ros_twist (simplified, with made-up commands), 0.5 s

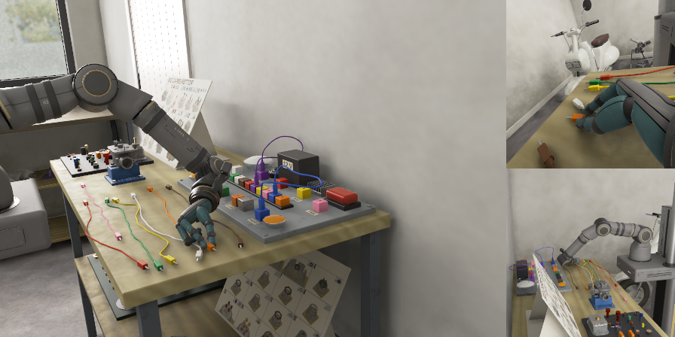R 432 -255 9, 4 -87 -49, -100 -4 0, 0, tips 14 28 105, 16 45 106, 6 37 60. Base. Camera 135 -1035 378, 45 85 -26, 88 -48 -6

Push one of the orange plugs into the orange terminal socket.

twist: {linear: {x: 0.001, y: 0.001, z: 0.023}, angular: {x: 0.01, y: -0.01, z: -0.02}}
gripper: {position: 0.000}
thumb: {thumb_x: 0.000, thumb_y: 0.000, thumb_z: 0.000}
index: {index_x: 0.000, index_y: 0.000, index_z: 0.000}
middle: {middle_x: 0.000, middle_y: 0.000, middle_z: -0.007}
cmd_vel: {linear: {x: 0.000, y: 0.000}, angular: {z: 0.000}}
